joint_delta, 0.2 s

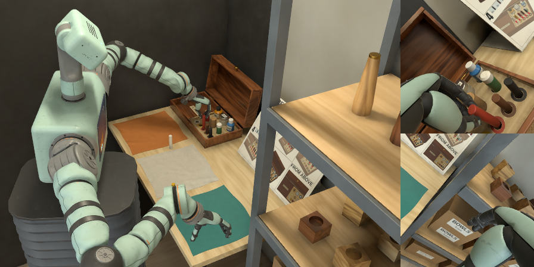R joints 34 81 -44 135 64 -73 81, 400 -258 202, 0 0 -100, 99 17 0, 81, tips 13 -10 103, 18 89 104, 3 90 105. L joints 9 84 -32 94 63 -32 51, 436 514 100, 4 -4 -100, -98 -20 -3, 2, tips 12 -29 104, 18 -48 105, 4 -39 103. Torso joints 297. Base. Camera 313 -1149 1218, 5 81 -59, 100 -6 0

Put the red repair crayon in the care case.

Rt500500500i500500500m500500500 L500496499497498502498498t503490497i499510496m500501500 B500500500
